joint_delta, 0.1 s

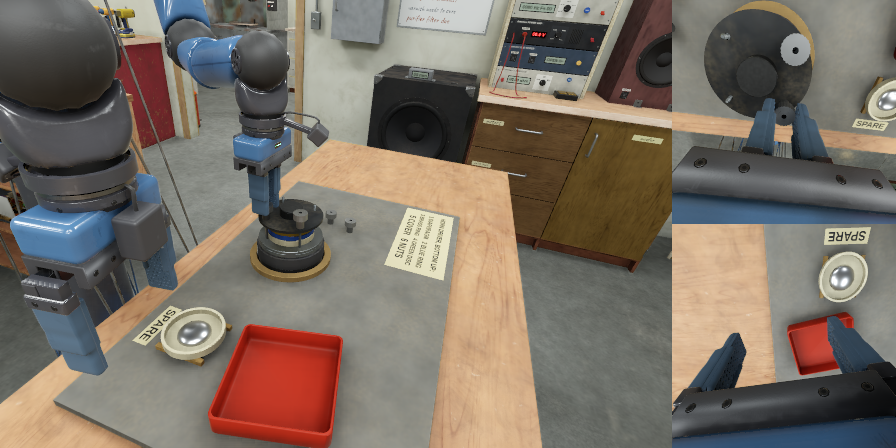R joints 35 16 100 0 -115 -35, 438 -465 1029, 0 0 -100, 0 100 0, 94. L joints -44 29 71 0 -100 -147, 456 -153 986, 0 0 -100, -20 -98 0, 23. Torso joints 825. Base. Camera 655 -673 1287, -12 84 -52, 98 18 7

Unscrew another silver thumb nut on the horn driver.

L500500501500499790478 B500500500
